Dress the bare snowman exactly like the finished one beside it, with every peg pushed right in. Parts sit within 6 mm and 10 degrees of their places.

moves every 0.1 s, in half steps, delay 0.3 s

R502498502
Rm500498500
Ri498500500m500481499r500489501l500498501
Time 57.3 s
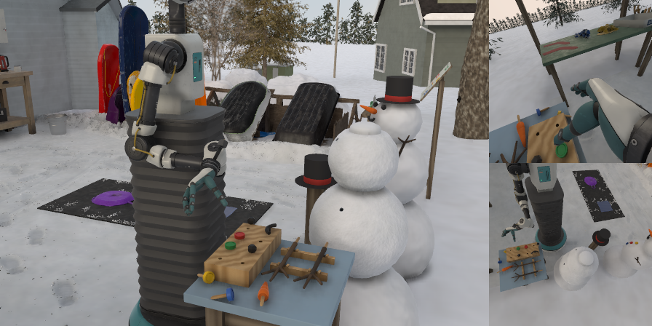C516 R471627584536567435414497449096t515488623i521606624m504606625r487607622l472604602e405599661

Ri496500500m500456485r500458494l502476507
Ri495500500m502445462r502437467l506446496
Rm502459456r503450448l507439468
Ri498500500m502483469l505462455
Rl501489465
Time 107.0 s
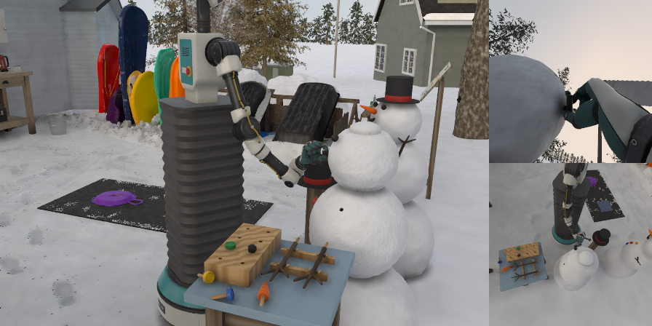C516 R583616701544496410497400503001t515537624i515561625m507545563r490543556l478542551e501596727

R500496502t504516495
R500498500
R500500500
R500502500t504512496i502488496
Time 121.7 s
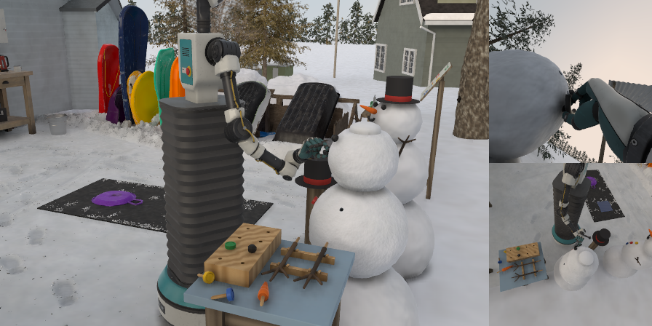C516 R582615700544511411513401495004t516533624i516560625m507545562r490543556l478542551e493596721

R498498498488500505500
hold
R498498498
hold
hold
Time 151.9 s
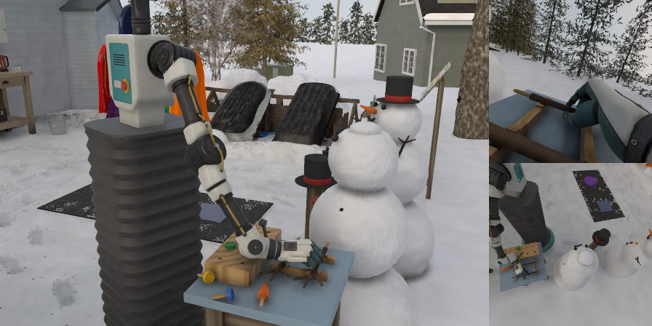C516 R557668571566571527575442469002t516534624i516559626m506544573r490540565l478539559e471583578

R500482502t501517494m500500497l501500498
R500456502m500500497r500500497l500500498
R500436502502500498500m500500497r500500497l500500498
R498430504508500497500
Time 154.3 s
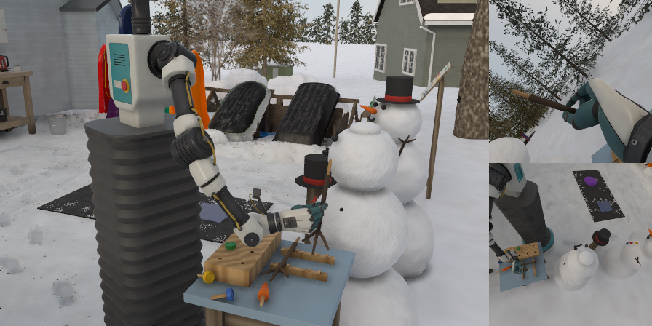C516 R559622578580482557555486418002t515534624i516558626m507545563r490542556l478542551e463575567

R506474520539500485500
R506474520541500484500
R506476522541500484500
R504478522541500482500
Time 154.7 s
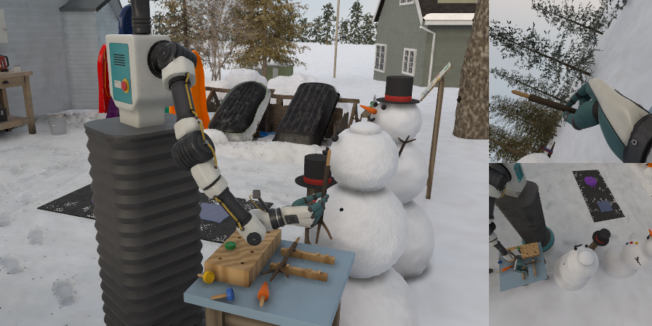C516 R560616581577456547554504416002t515534624i516558626m507545563r490542556l478542551e463579570

R506478522541500482500
R506482522541502484500
R506482524539502485500
R506484524539500483500
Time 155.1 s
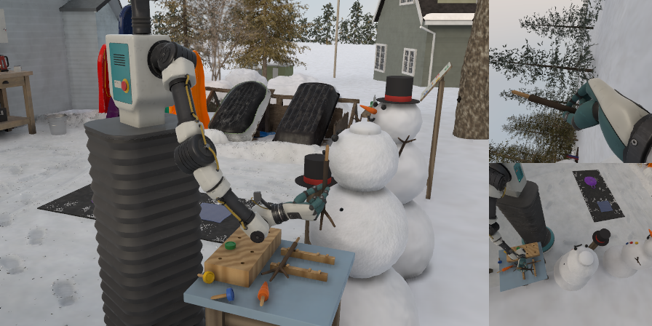C516 R561612583571439534555519419002t515534624i516558626m507545563r490542556l478542551e464583575

R506484524541500482500
R506486522541500482500
R504488524539500483500
R504490524539500483500
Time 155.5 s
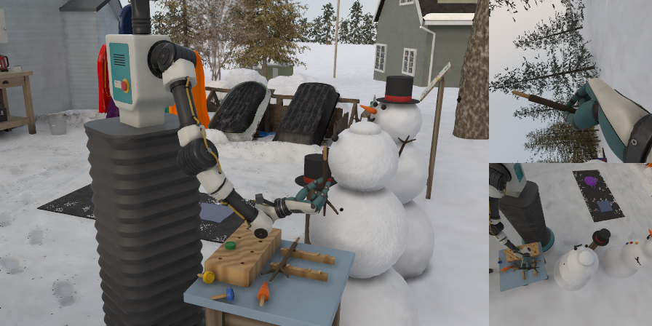C516 R562608586564424515558534426002t515534624i516558626m507545563r490542556l478542551e465586581

R504490524539502483500
R504492524540502480500
R504494524538502481500
R504496524538500481500
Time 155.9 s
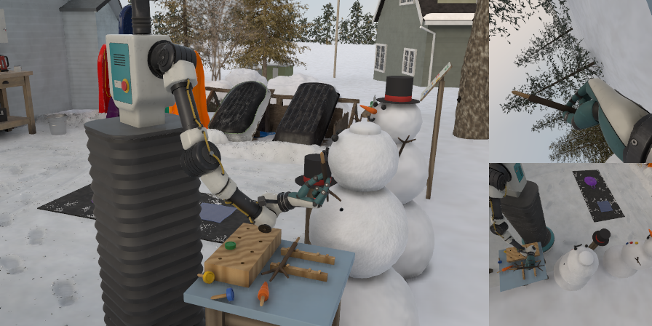C516 R562606590553416491563546437002t515534624i516558626m507545563r490542556l478542551e466590587

R504496524538500481500
R502498524538502481500
R502498526538502481500
R502500526538502481500
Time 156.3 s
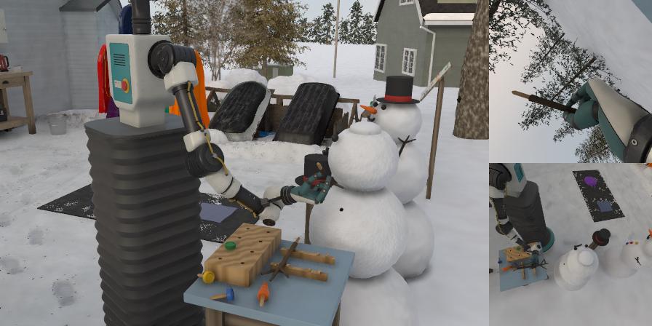C516 R563606593541415468569552450002t515534624i516558626m507545563r490542556l478542551e469593595

R504500526538502479500
R504500528538502479500t503516495r500501499
R504502528538500479500
R502502528538500481500
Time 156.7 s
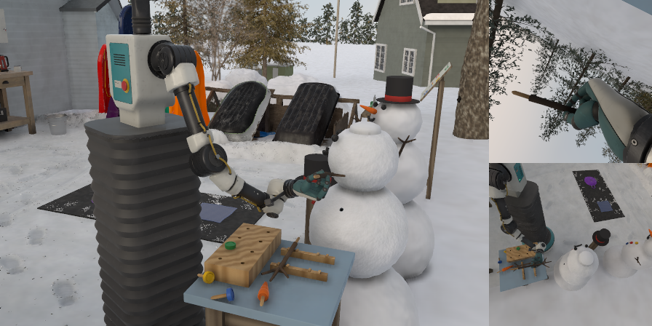C516 R563607597529421446576554463002t515534624i516558626m507545563r490542556l478542551e471595603

R502502524534502481500
R499500516521502488500
R499498506
hold
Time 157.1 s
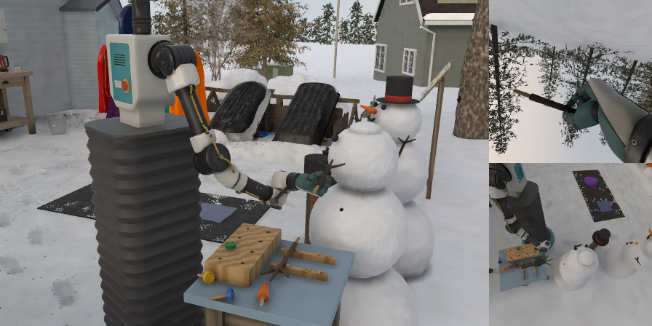C516 R563608601520432429582551474002t516534624i516558626m507545563r490543555l478542551e473596610

hold
hold
hold
R498496500
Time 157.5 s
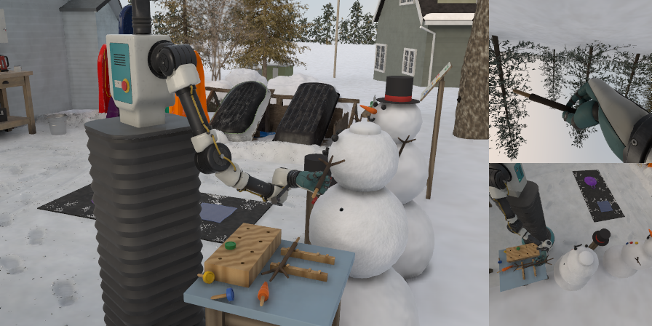C516 R563609601518434427583550476002t516534624i516558626m507545563r490543555l478542551e473596611

hold
R498498498
R498498500
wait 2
R501498512515500493500
